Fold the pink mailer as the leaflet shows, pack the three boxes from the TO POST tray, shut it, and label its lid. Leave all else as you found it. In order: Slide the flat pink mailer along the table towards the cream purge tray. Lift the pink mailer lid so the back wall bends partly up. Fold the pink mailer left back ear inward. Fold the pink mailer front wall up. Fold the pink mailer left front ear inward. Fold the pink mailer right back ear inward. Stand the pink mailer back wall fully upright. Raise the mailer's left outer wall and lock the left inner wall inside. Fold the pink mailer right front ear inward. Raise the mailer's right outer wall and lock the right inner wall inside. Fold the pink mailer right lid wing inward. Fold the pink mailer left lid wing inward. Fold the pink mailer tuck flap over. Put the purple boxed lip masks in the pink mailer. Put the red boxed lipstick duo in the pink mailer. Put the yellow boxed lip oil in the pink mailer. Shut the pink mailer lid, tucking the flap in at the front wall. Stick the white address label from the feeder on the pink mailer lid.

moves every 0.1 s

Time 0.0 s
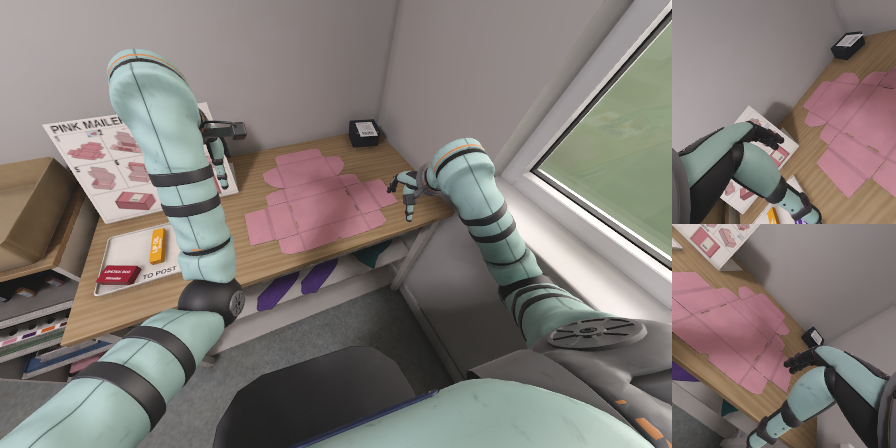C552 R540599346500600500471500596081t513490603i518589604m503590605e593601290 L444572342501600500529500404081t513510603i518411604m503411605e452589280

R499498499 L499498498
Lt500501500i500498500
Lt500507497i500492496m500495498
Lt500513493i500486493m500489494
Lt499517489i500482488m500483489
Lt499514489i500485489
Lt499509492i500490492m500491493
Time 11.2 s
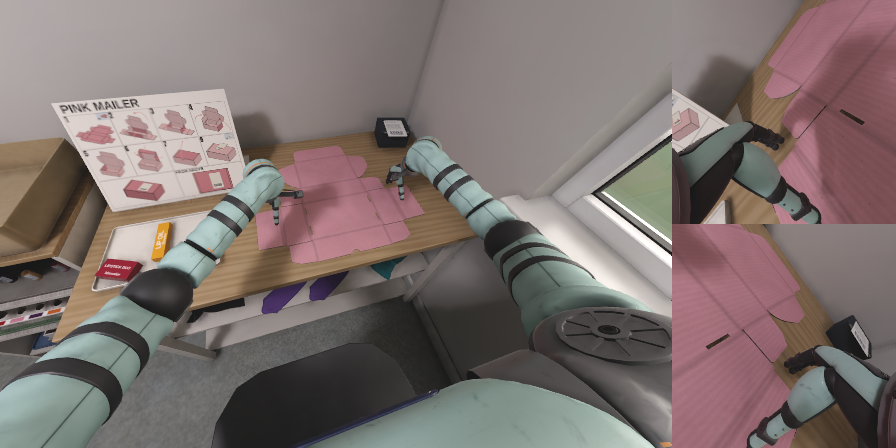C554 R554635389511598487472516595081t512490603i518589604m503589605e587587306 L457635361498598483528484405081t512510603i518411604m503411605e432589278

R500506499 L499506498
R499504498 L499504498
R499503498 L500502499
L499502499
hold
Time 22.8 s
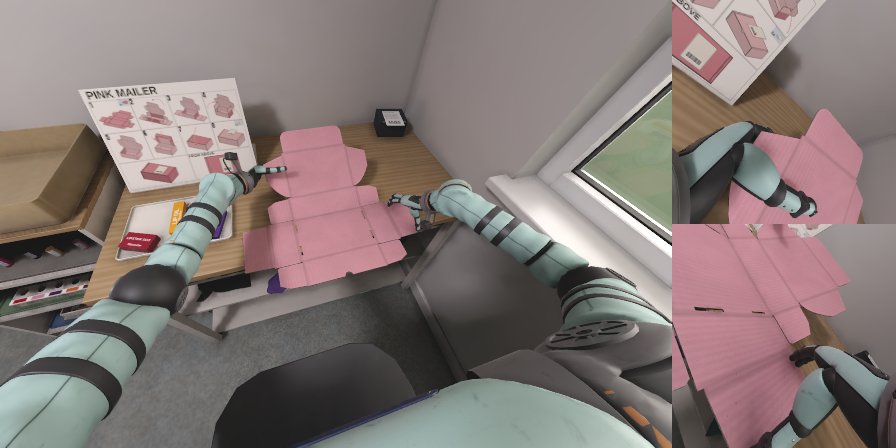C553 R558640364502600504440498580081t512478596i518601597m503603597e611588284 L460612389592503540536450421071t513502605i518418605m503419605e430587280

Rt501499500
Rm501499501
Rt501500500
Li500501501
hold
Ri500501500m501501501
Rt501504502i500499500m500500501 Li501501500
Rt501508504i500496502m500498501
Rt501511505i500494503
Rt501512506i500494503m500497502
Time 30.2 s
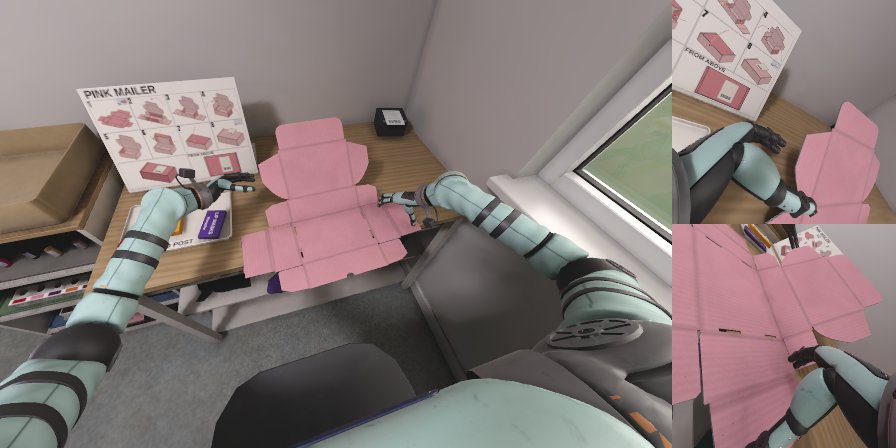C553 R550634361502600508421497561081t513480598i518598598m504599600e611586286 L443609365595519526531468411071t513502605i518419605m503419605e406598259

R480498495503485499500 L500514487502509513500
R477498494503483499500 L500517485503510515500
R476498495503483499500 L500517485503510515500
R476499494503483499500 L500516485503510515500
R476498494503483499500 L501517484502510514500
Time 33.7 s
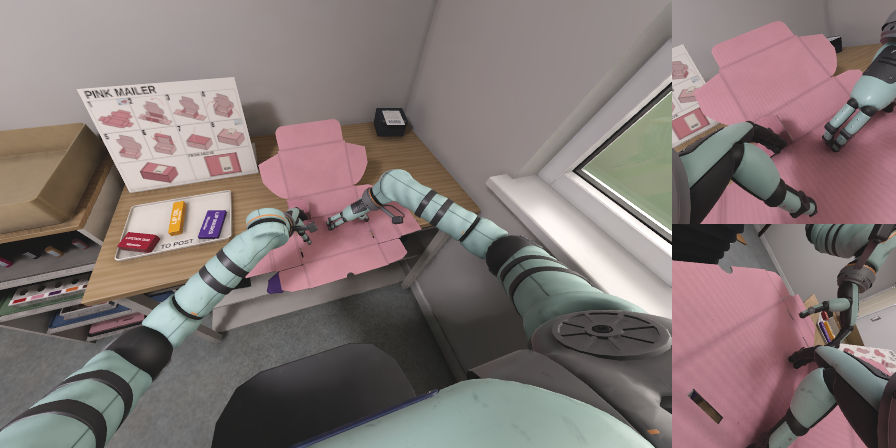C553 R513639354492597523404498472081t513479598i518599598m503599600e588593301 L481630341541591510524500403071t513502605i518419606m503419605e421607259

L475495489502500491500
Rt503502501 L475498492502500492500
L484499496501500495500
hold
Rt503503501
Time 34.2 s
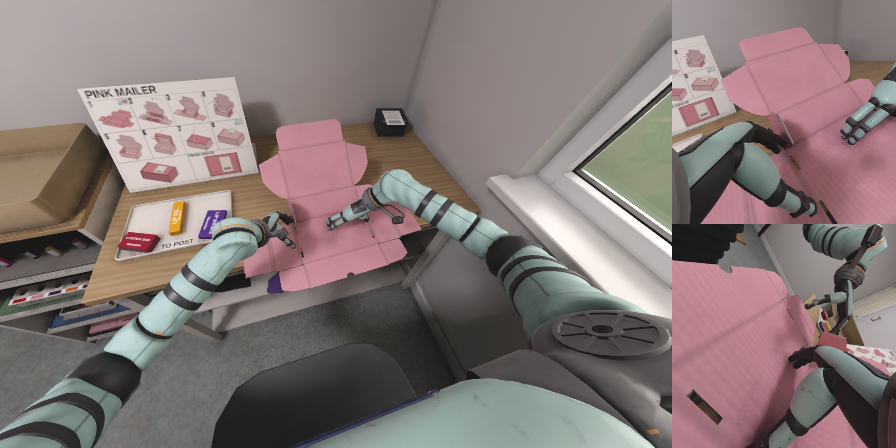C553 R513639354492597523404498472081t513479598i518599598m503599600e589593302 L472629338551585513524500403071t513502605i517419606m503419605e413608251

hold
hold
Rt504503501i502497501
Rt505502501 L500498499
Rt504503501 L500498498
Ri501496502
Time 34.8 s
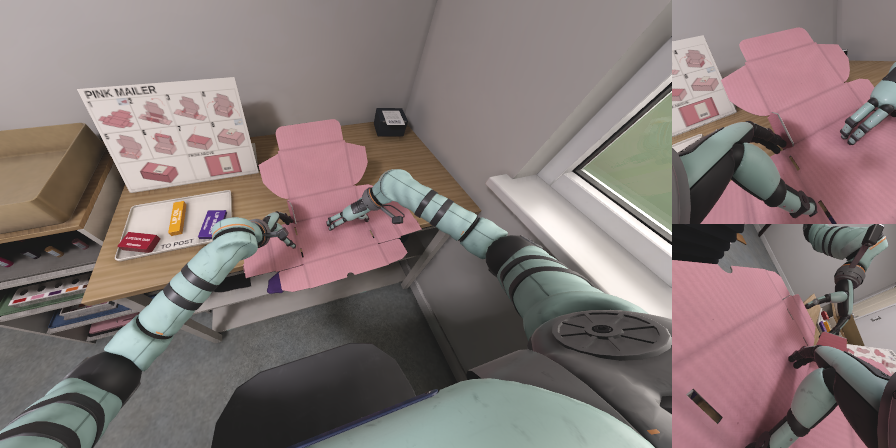C553 R513639354492597523404499472081t513480598i518599598m503599599e589593301 L472628338551585513524500403071t513502605i517419606m503419605e413608251

hold
hold
L501494490507502502500t500495500i501504500m500505500
L503490480514503505500t500489500i500510500m500511500
Ri501496503m500500501 L505489476516502507500t500489500i500510500m500512500
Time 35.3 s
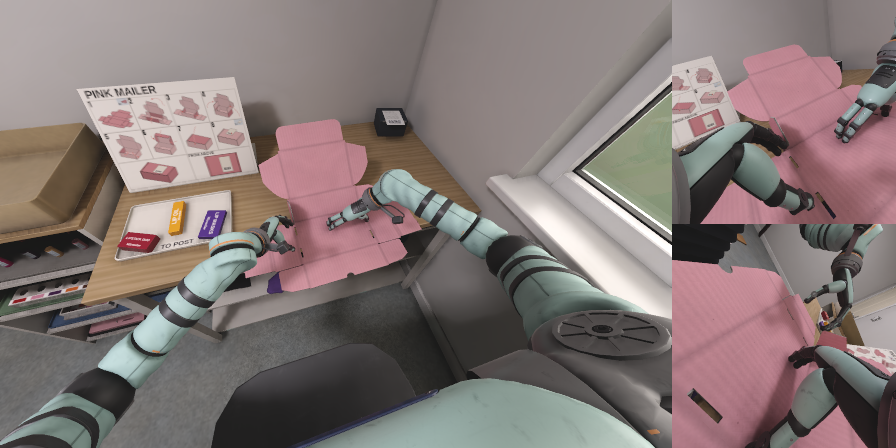C553 R513639354492597523404499472081t513480597i518599598m503599599e589593301 L473626332546586523521514403057t513496605i518425606m503426606e412610245

L506491476515502507500t500496500i500509500m500505500
L508493478515503507500t500497500i500503500m500504500
Rt503502501 L511495479515503506500t500501500i500499500m500501500
Ri501496502 L513497479515503506500t500489499i500505499m500505499
L514499479516503507500t500499500i500502500m500501500e504508477
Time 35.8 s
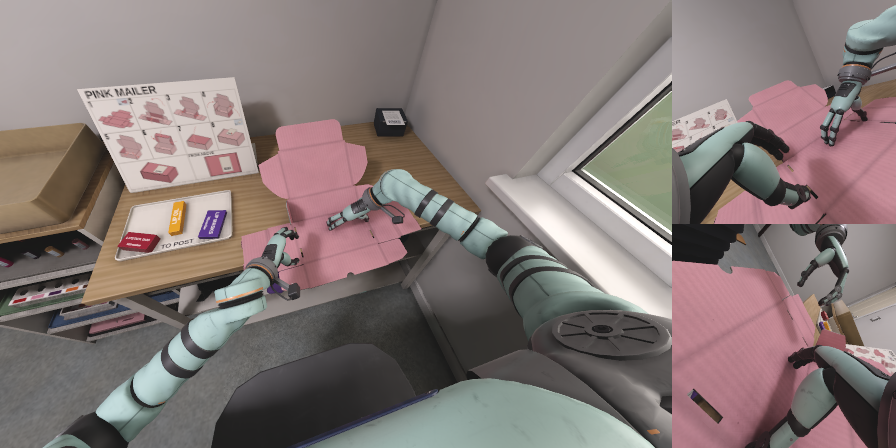C553 R513639355492597523404498472081t513480598i518599599m503599600e588593302 L478623321537581546513544411043t513488605i517432605m503433605e413616231

L515500480516503507500t500493499i500504499m500503499e505507478
Ri501496501 L516501480515503506500t500502500i500499500m500499500e508507477
Rm501499499 L516502481515503506500t500502500e509507477
Rt503501501 L515504481516503507500e510506477
L515507482516502507500e511506477
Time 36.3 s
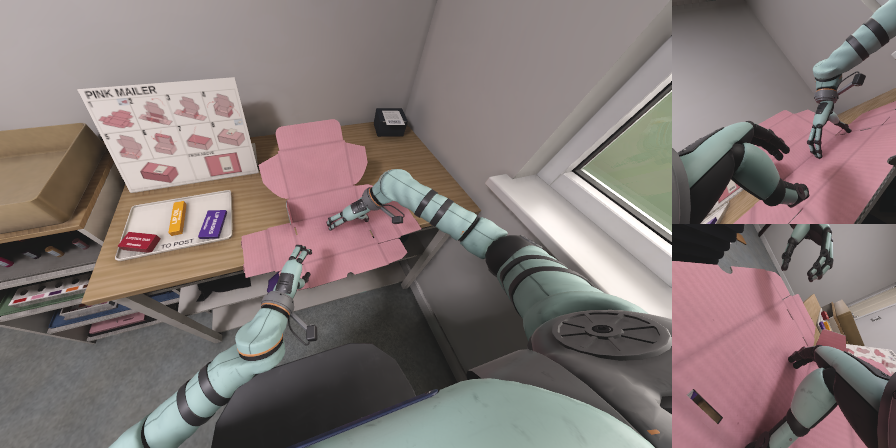C553 R513639355492597523404499472081t513480598i518599598m504598599e588593302 L487625311529568567501570428044t513489604i518432605m503432605e418620218

Rt504501501i501496502 L515509483516502506500
Rt503502501m499501500 L514510484516503506500
L514513484515503507500
L514521487514503507500
L512525493513503506500
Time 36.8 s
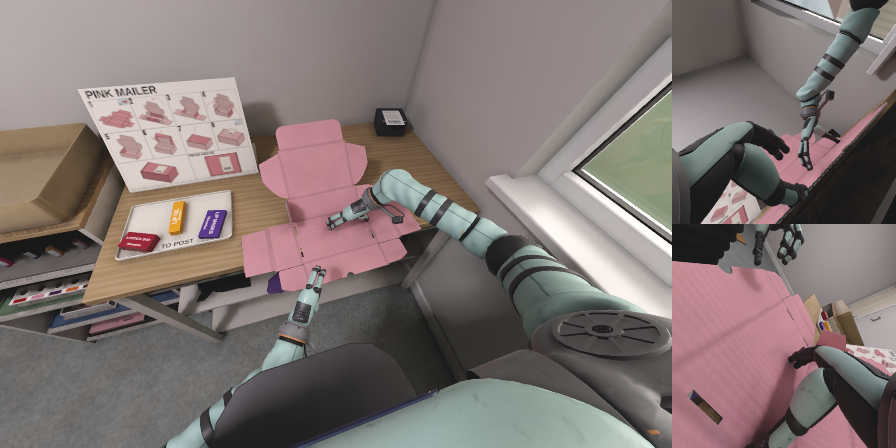C553 R513639355492597523404499472081t513480598i518598599m503599599e588593302 L495633304525551582488586450045t513489604i518432605m503432605e423622210

L504523511509502503500
L497517526
L496502518
L499488503
L501483498498499501500
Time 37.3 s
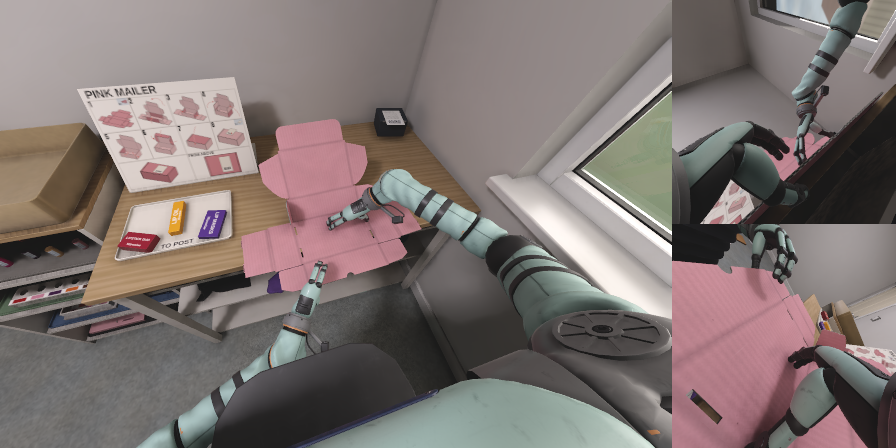C553 R513639355492597523404498472081t513480598i518598599m503599599e588593302 L495636310525547584486588455045t513489604i518432605m503432605e424622217

L501482499496499502500
L500482502494499502500
L499482505493498502500e507501495
L498480510490497503500e508501503
L498479514486498504500t499496500
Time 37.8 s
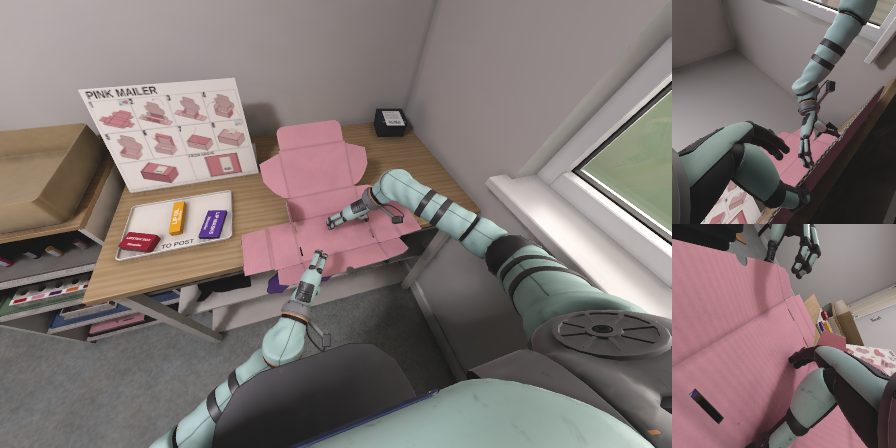C553 R513639355492597523404499472081t513480598i516598598m503599599e588593302 L494627314520561577485579441050t513494604i518432605m503432605e428623215

Ri503496502 L498482517483499504500t499494500
R501505500500500500500 L497485520482499504500t500492500
L496488522482499504500t500491500
Ri504496502 L496491523482500503500t500490500
Rt503502501 L495494525484501501500t500489500
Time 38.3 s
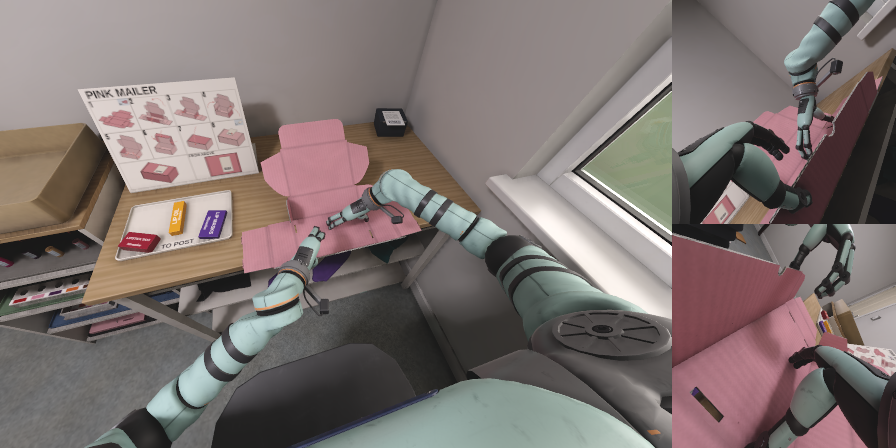C553 R513639355492597523404499473081t513480598i516598599m503599599e588593302 L492622324516584552481555419050t512495604i518432605m503432605e428621232

L492497527487500499500t500488500e494487537
Ri505496502 L490502529490500498500t500487500e489485534
L489506529492500497500
L492506521495500498500t500489499
L495505511498500499500
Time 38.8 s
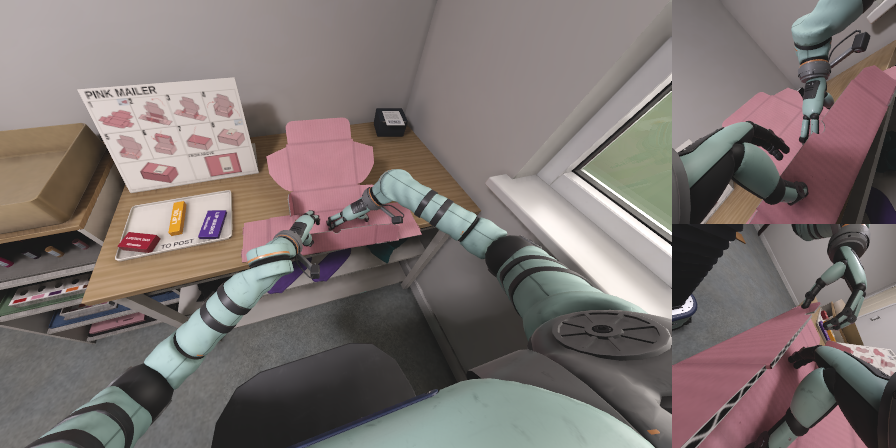C553 R513639355492597523404498473081t513480598i517598599m503599599e588593302 L488624336521590539481542411042t513486605i518432605m503432605e424615247

L497503505
L499501500t500495499
Rt503503501 L504495486504499502500t500497500
L508490473508498504500
Ri504497501 L509493469511498504500t500499500
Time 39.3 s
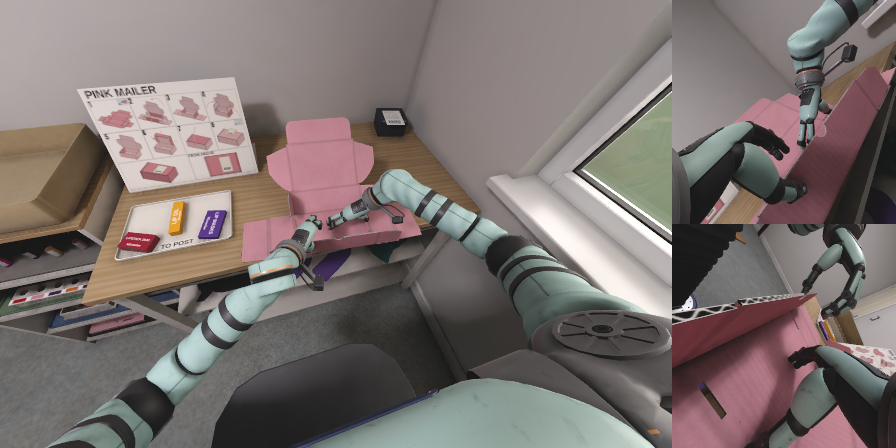C553 R513639355492597523404498473081t513480598i518599599m503599599e588593301 L490622329517587545481548415040t513485604i518432605m503432605e426617242

Rt504503502i504497502 L508498471513499502500t499500500e501511471
L506502475514499500500t499501500e497508471
L504504480514499499500t500503500e498507472
Rt503503501 L502503488509500499500t500504500e500504482
Lt500504500
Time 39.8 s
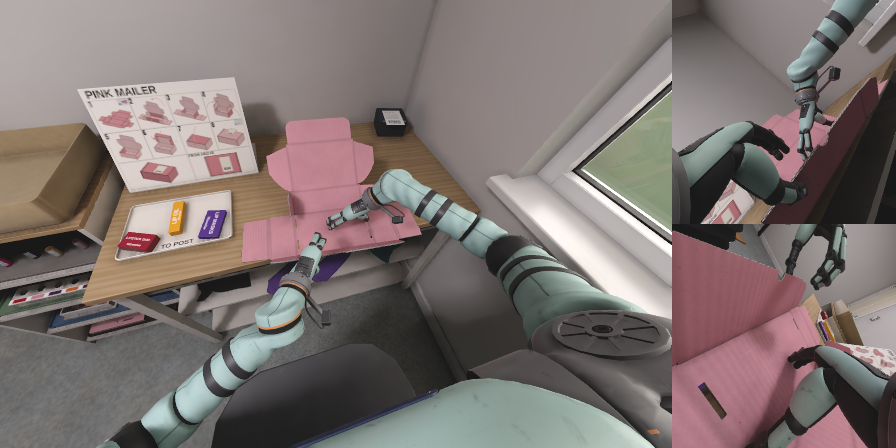C553 R513639355492597523404498473081t513479598i518599599m503599599e588593302 L493623319517576563482565426043t512487604i518432605m503432605e426622228

hold
hold
Rt504503501
Ri503496501
hold
hold
L499499499
Rt503503502i502496502
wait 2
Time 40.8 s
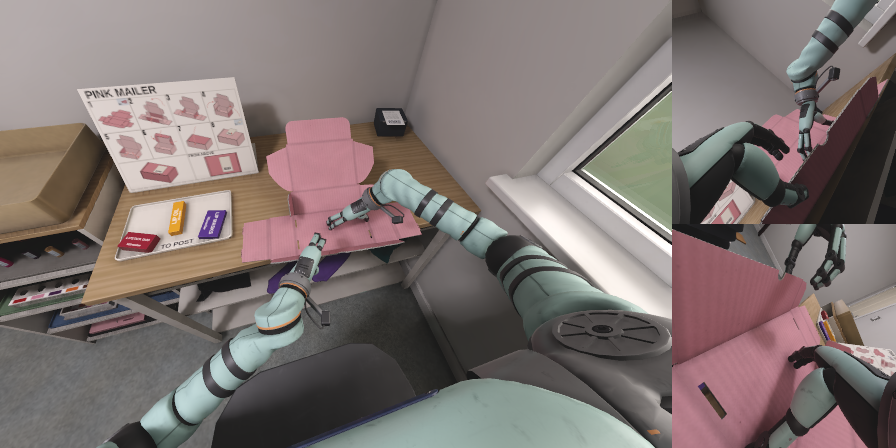C553 R513639355492597523404498473081t513479598i518599598m503599599e588593302 L493623319517576563482565426044t512489604i518432605m503432605e426621228

R501505497500499500500 L501498498500499500500
R501505497500498500500 L503498496500498500500
R501505496500497499500 L505499494500497500500
R502505495500496499500 L506500493500496500500
R502505494499495500500t504505501 L506499494500496501500
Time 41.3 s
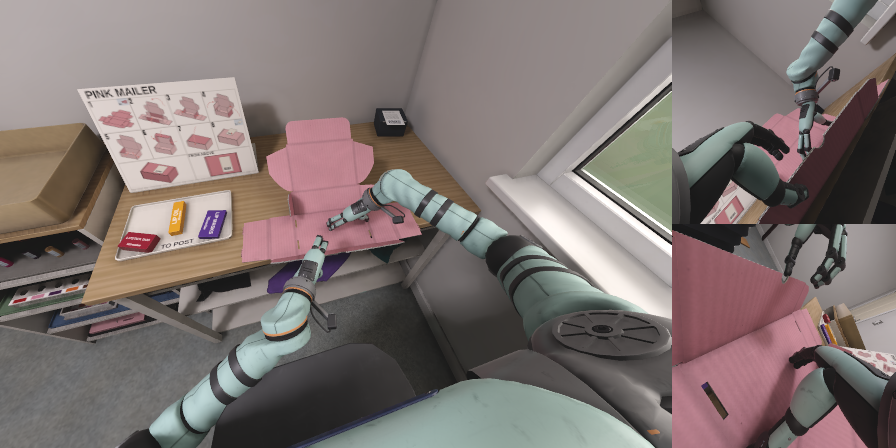C553 R513639354491597523405499469081t512479598i516599598m503599599e588593302 L495623317514576563485565425044t512489604i518432605m503432605e430623225

R502505494499495500500i505496502 L505499494500496500500
Rt505505502m501500501 L504499495500497500500
R500505496500498499500 L503498497
R500505496500498499500i505496503 L501498498
hold
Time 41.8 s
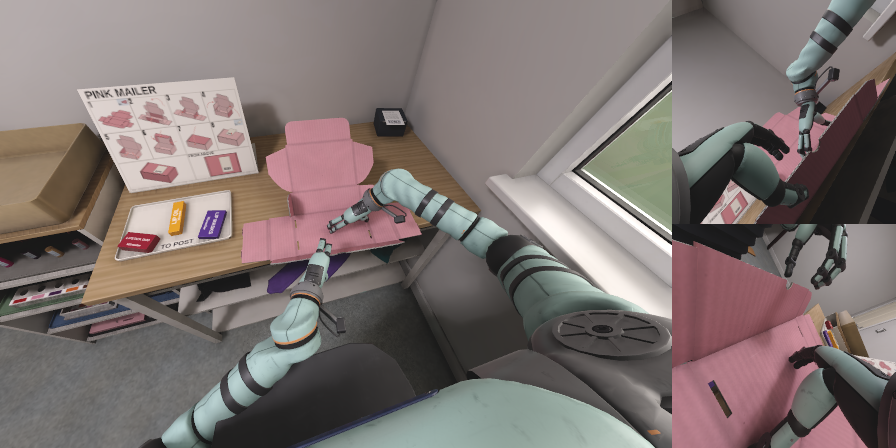C553 R513639353490597522407498464081t512480598i517599598m503600600e588593302 L496622315511576564488565425044t512489604i518432605m503432605e435624222

Ri505496503
Rt506504502i506496502
Rm501499500 L496500500499500499500t500497500i500503500m500503500
Rt506505502 L480507502494501495500t500495500i500505500m500505500
L462513505489502491500i500505500e464494501
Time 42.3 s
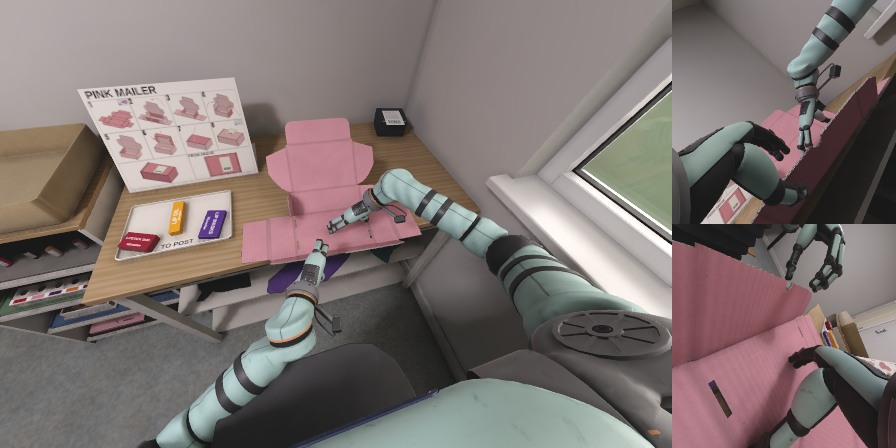C553 R513639353489597522407498464081t512480598i517599599m503600600e588592302 L493624316514578561489562422040t512487604i517435605m503435605e431623222

Rm501499500 L454515506487502489500t500495500i500505500m500505500e453489503
Ri506495502 L452515506487503489500t500496500i500505500m500505500
L453515507487503489500t500496500
Rt506505502m501499500 L456513508487502490500t501491499i500506499
L471502513488499492500t500499500i500501500
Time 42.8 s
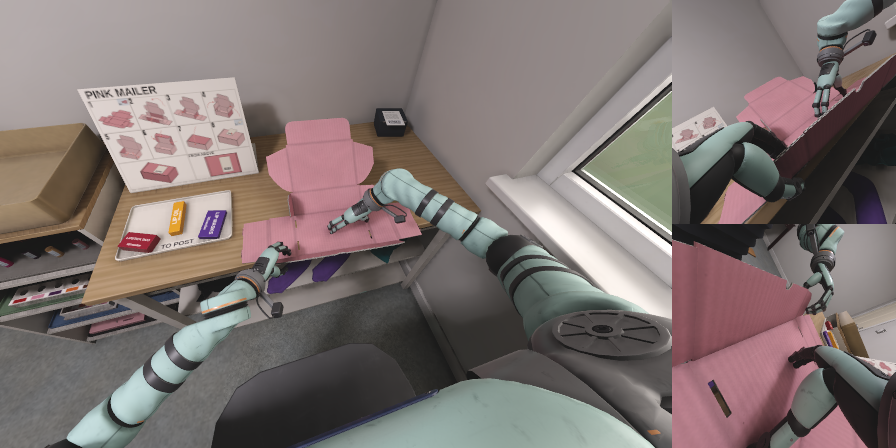C553 R514639353489597522407498464081t512480598i518599599m504599600e589592302 L468633319534586539496543410026t513480604i517442605m504441605e405614224

Rm500499500 L488491520489495495500i500499500
L498489522488493496500
L502490520487492495500e508496530
Ri506495502 L505493518487492494500
L508495517488492494500
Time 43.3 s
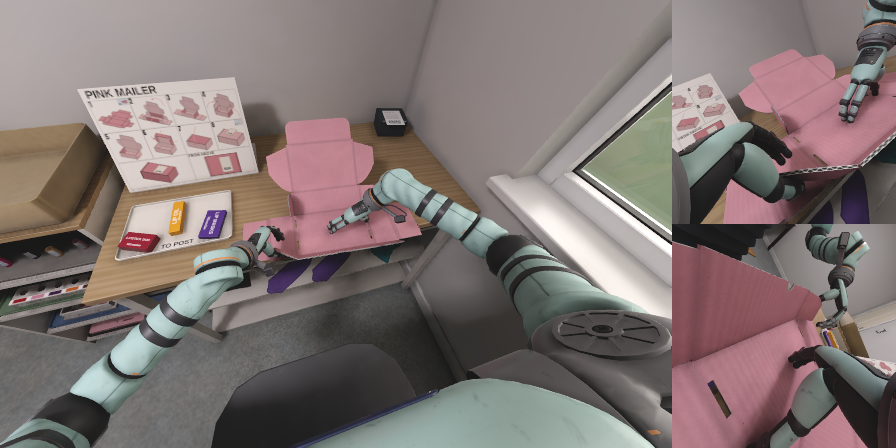C553 R514639353490597522407498464081t512480598i518599598m504599599e589592302 L466630329540589522511520403029t512482605i517441605m504441605e407611239

L514497516488492496500t501498500
Rm499500501 L520498514489494498500t502497500
L527498511491496501500
L532500508492498505500
Rt506504502i505495502 L533505501492500506500e524494524
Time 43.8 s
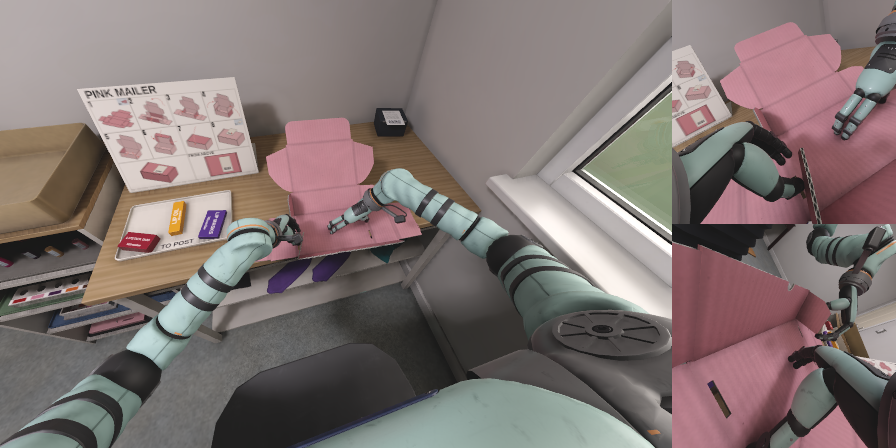C553 R514639352490597522407498464081t512480598i518599598m503599600e589592302 L478630336539592508521500402027t512480604i517441605m504441605e421610253

L529509495493500505500t502499500e513491520
Rt506504502 L519509493496500503500t502500500e505492513
Rt505504502 L510506494498500501500e501495506
Rt504504502 L504503496e500498503
Ri504495503 L499500499t501502500
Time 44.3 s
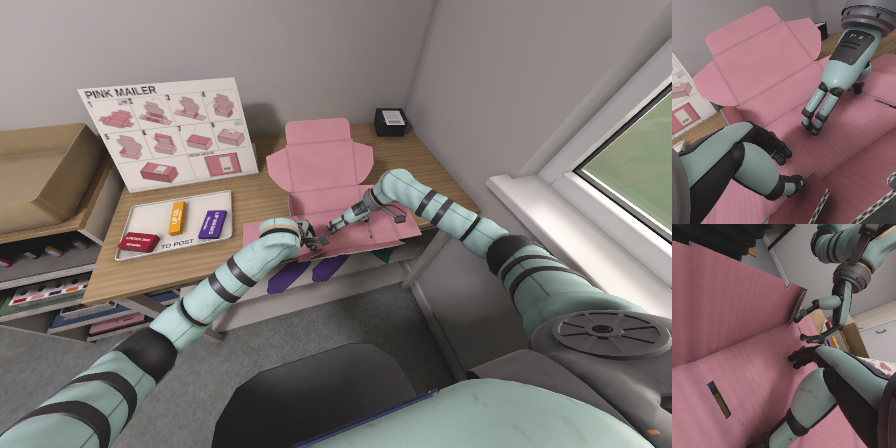C553 R513639352489597522407498463081t512480598i519599598m503599600e589592302 L488634333535594501521493402025t514479604i517441605m504441605e424607259

Rm500501500 L491493504502500499500
L483487508504500498500
Ri503495502m500501499 L478487506505500497500t499502500
Rm500500499 L475490502506500496500
L473496497506500495500
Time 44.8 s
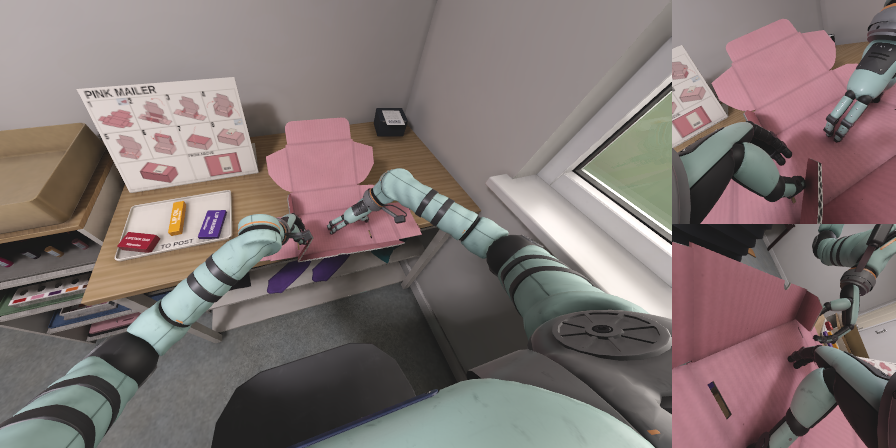C553 R513639352489597522407498463081t512480598i518599599m503599600e589592302 L479629336539592508521500402027t514481604i517441605m504441605e416606257

L475499494506500495500t499500500
L485500495
hold
hold
hold
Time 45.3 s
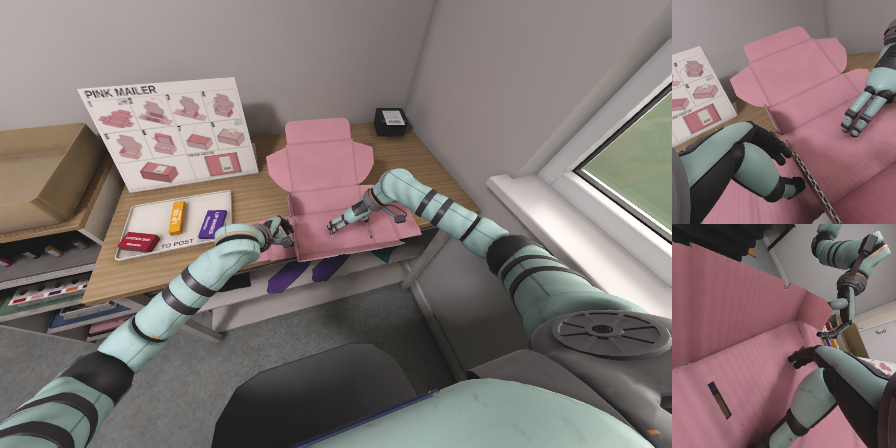C553 R513639352489597522407498463081t512480598i518598598m503599599e589592302 L472629335543590513521504402027t513481604i517441605m504441605e410607251

hold
Ri503496503 L500499500501500500500
hold
hold
hold
hold
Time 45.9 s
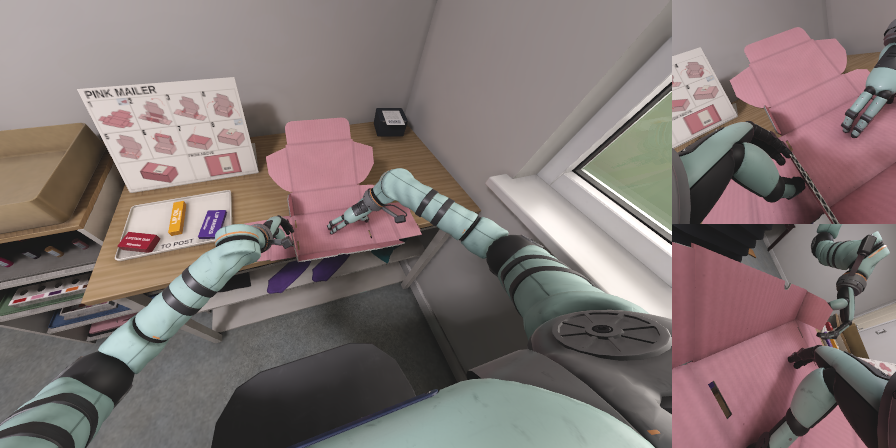C553 R513639352489597522407498463081t512480598i518598599m503599599e589592302 L472629335543590513521505402027t513481604i517441605m504441605e410607251

Ri503496501 L491495504496501506500t500506500i500494500m500493500
L481492509492501512500t500512500i500488500m500488500
Ri503496501 L479494513491501513500t500515500i500485500m500484500
L482496516492501513500m500489500
Rt505505502 L484496519492500514500
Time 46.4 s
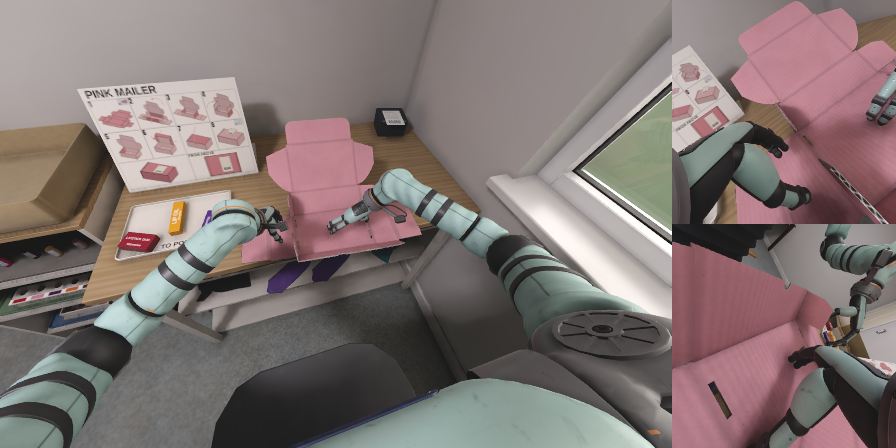C553 R514639352490597522407498463081t512480598i518599598m503599599e589592302 L463628340525597501519496402055t513494604i518427605m503426605e410600260

L485498522492500514500t500503500
L486499523492501514500
L486501522492501514500
Ri502495502 L488511520493501511500
L490520516495500508500
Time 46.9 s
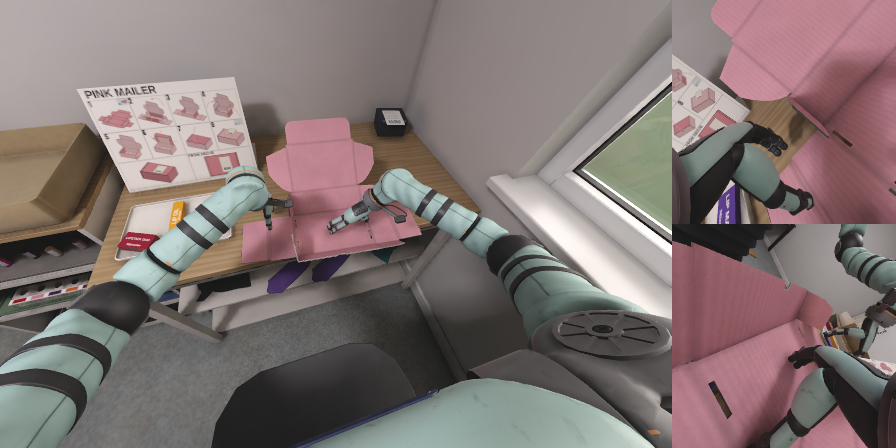C553 R513639352490597522407498463081t512480598i518599598m503599599e589592302 L455630352500599485520485403060t513497604i518425605m503425605e417589274

R501503498 L494517509498500505500
R501501499 L498510503
R500499499 L500506499
R500498498t505504502i502495503 L500505497
R501498498 L501503493e497501498
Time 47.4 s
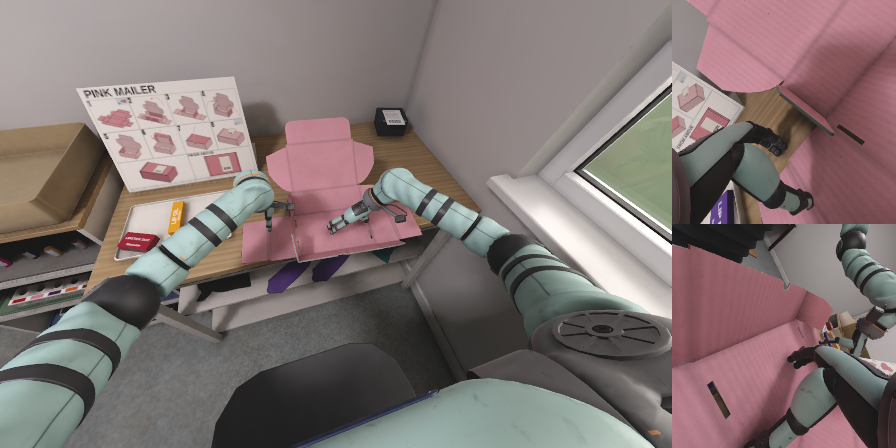C553 R514638352490597522407499463081t514482599i519597599m503599599e589592301 L453636354496599483520484403060t513497604i517425605m503425605e420589275

Ri501497502 L502502488
R500500498500499500500t502501500i500498501 L502502486499499500500
R500500497500498500500 L501502487499498500500i501504501
R501500497500497500500t501500500i500499500 L501502487499497499500
R501500496500497500500t501500500i501500500 L501502486499496499500i501506501
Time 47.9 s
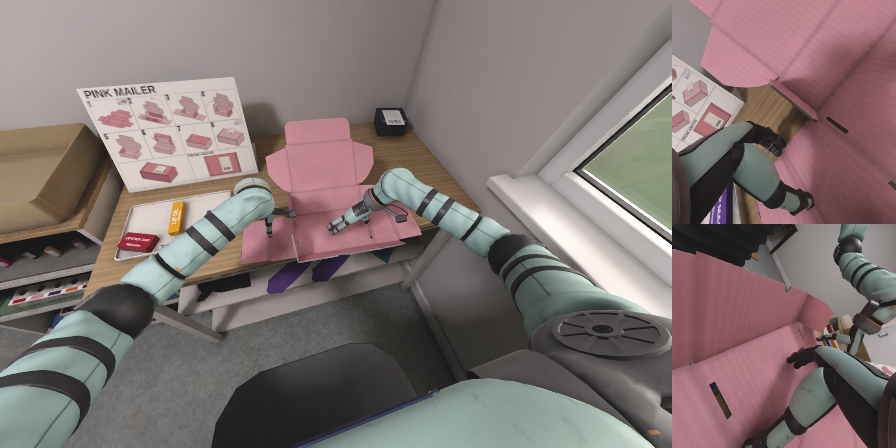C553 R514638351489597522408499460081t515482599i518596600m503599599e589592301 L454636348496599484523486404062t513497604i518420605m503425605e417592272

R501500496500497500500t501499500i500501500 L501502486499496500500
R501500496500497500500t501499500i500501500 L501502488499497500500i500508501
R501500497500498500500t500499500i500501500 L501502491498497500500i500508501
R500499498500498500500t500499500i500501499 L500502493i500509501
R500499499t500499500i500502499
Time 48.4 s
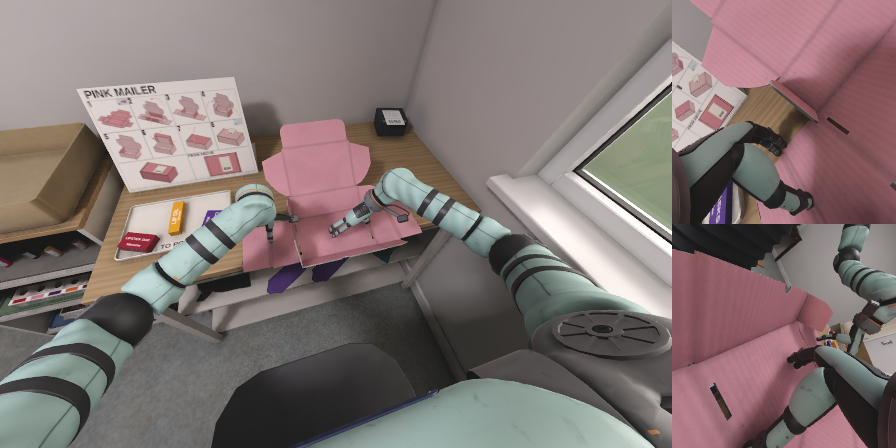C553 R514638350488597521410499455081t514481599i518597600m503599599e589592301 L455636344497599484528486405061t513497604i518422605m503424605e417594269

Rt499499500 Li500509500
Rt499499499i500502499
Rt499499499
Ri499500500
R500498499t499498500i499501500m500501500 L500500498
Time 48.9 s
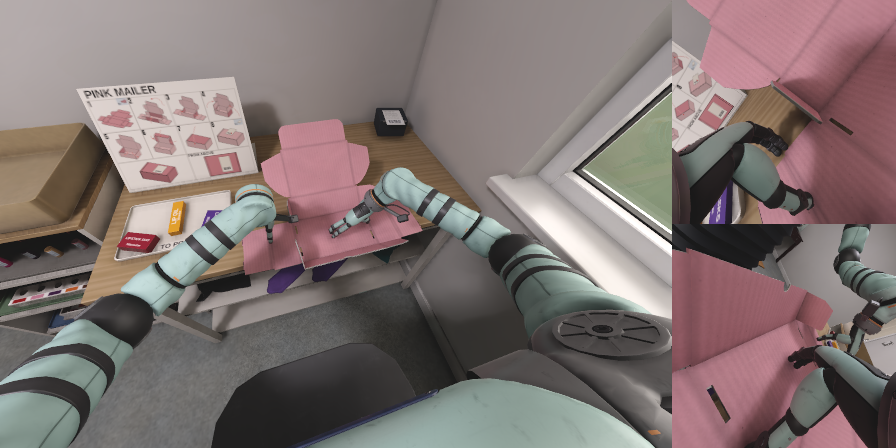C553 R514639350488597521411499455081t513480598i518599599m503599599e589592301 L455636344497599484528485405059t513497604i518426605m503424605e417594269

R499490499 L500492499
R499479499t500499500 L500482500500501499500i499502500
R499464499 L502472497502507498500i500496500
R501453499500501500500t499501500 L504467492503513497500i500495500
R505457500497506500500t500501500 L505465490504516497500i500495500
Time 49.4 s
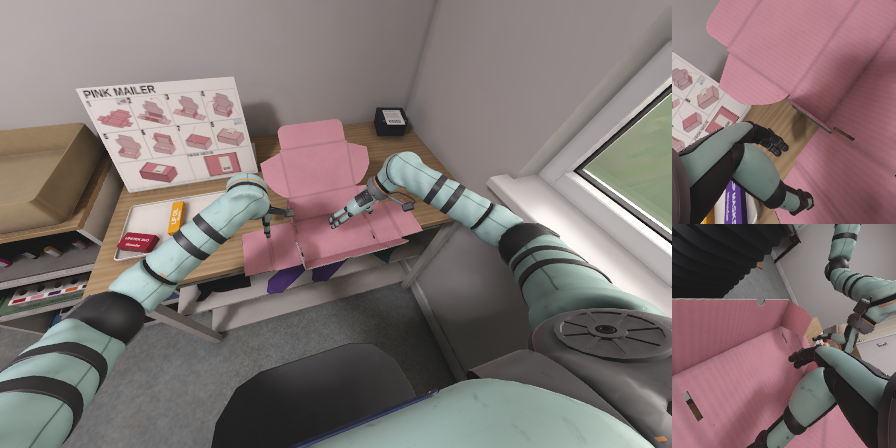C554 R515624350488597522410499456081t513478598i517600599m503600599e593585304 L456626342498599486518487402059t513497604i518427605m503424605e413592269

R510469503493511500500 L506465491504517496500e483489499
R514483506492514500500 L510470492504516496500
R517493507491516500500 L515476493504516496500
R517496507491516500500 L523485493504516496500
R517497507491516500500 L529493494504517496500
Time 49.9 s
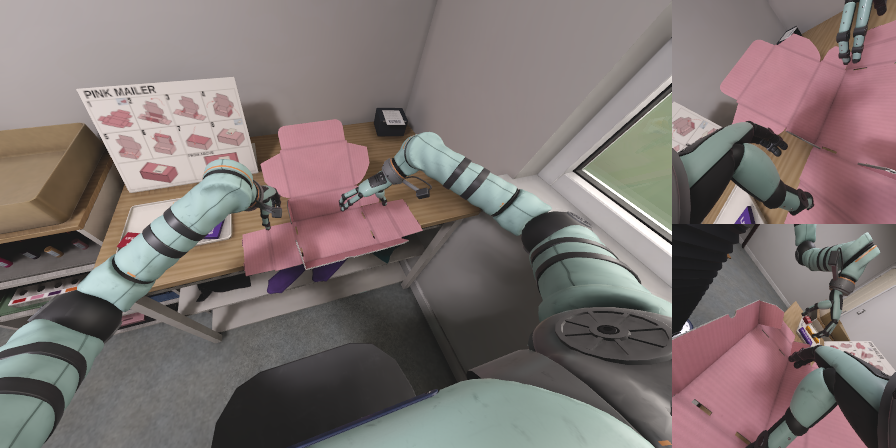C553 R523616353492599509402494482081t513479598i517600599m503600599e599578304 L464612339502600495486496401060t513497604i518425605m503424605e408589269

R517497507491516500500 L533497494504517496500
R517497507491516500500 L533499495504516496500
R517497506491517500500 L530500496505516497500
R516496506491517500500 L527501498505516499500
R517496506491516500500 L521502500504516501500
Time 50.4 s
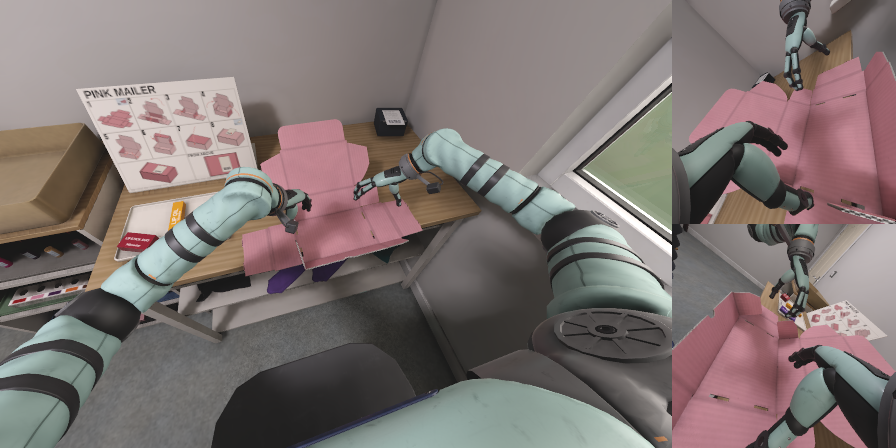C553 R532614357493599493401494515081t513479598i517600599m503600599e604574302 L482612338506600503455505411060t513497604i518424605m503424605e414591271

R517497506491516500500 L515503503504516503500
R517497507491516500500 L511504505505516505500
R517497507491516500500 L508504505505516505500
R517497506491516500500 L506505505505515506500
R516498507491516500500 L506506506505515506500
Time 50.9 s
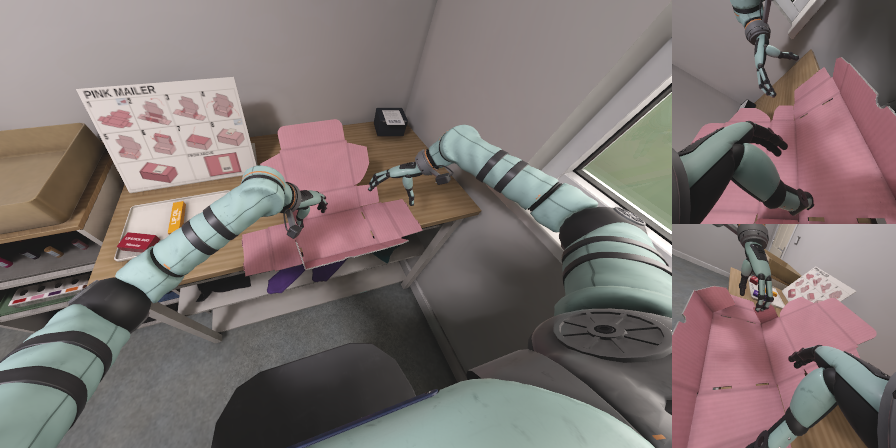C553 R542614361488597478411499546081t513479598i517600599m503600599e608569300 L488615341498599511430506429060t513497604i518424605m503424605e417589274

R516500509490516501500 L506506506505515506500
R515503510490515503500 L506508506505515507500
R514507511490513505500 L505515506505515507500
R514511513489513507500 L504523505504514506500
R513512514489513507500 L503534502502509503500
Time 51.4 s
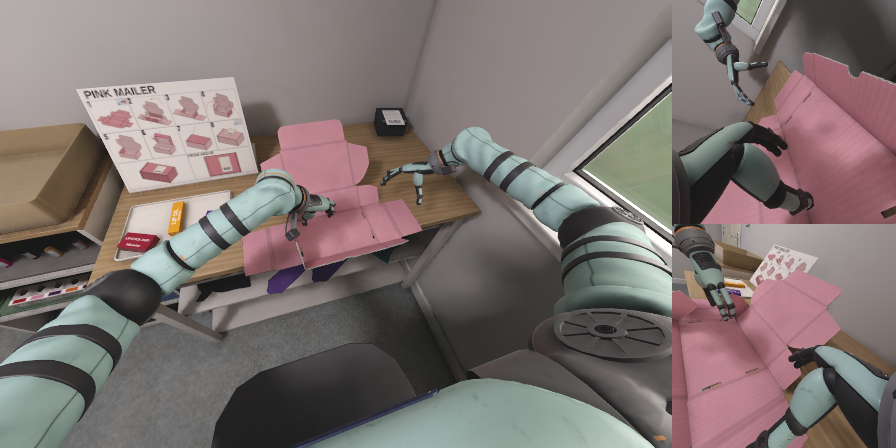C553 R550617367472589464427505568081t513479598i517600599m503600599e606571301 L491623345490597521412501453060t513497604i518424605m503424605e421587276

R512513513490513506500 L500540500501503501500
R508520513493513504500 L499531498
R501527513496512501500 L499518498
R490530510498509500500 L499510499
R480528505498506502500 L498510498
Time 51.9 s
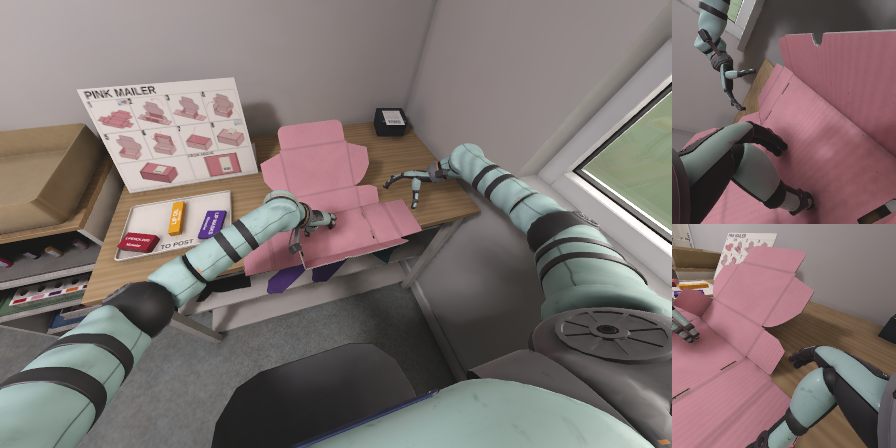C553 R551630375457581460443510582081t513479598i517600599m503600599e598578305 L491637346491597523411502455060t513497604i517425605m503424605e424593274

R476518500495504507500 L498510499
R478505495493503511500
R483493486495504506500
R488484477498505498500i501499499 Li503499501
R489481471498506492500 Lt502499501i503498501
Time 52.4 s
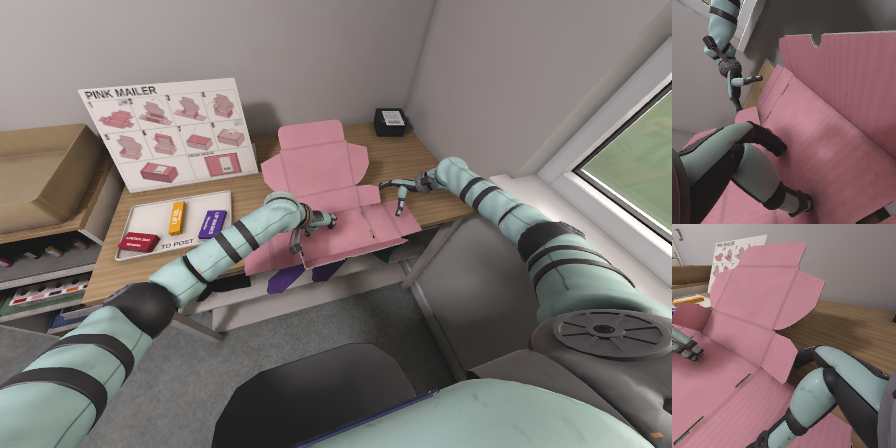C553 R541631370447574458450513586081t513479598i517600598m503600599e600581302 L492637346491597523411503455060t511498604i516426605m503424605e424593274

R487482469498507489500i502499499
R481486470498508488500 Lt503499501i504498501
R475489474498507488500 Li504497500
R469493480500503488500
R465498486503499488500i501499501 Lt502500500i503498500
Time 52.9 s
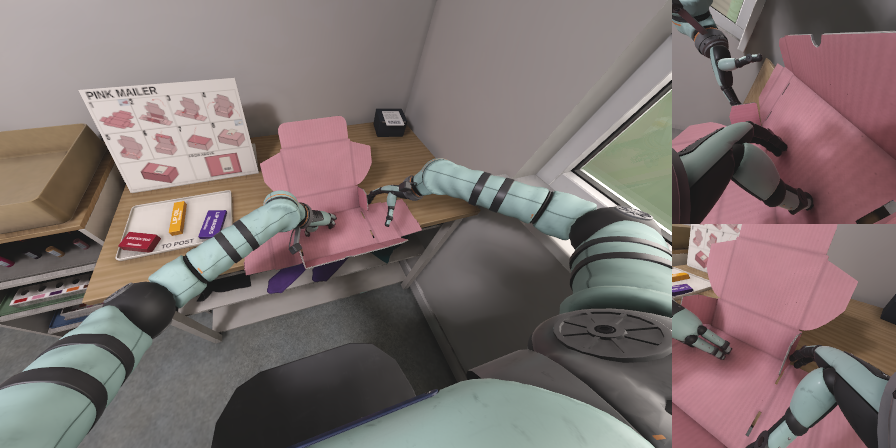C553 R530625355460584463465524591081t513479598i518600597m503600599e609568301 L491637347491597523411502455060t512497605i516425605m503424605e425593275

R465506495504497489500 Lt501494500i502503500m500502500
R467511501503497490500 Lt501488500i501507500m500504500
R477511504502498492500i501499501
R488508504502498496500 Lt501490500i501505501m500501500
R495504503 Lt501493500i501504501
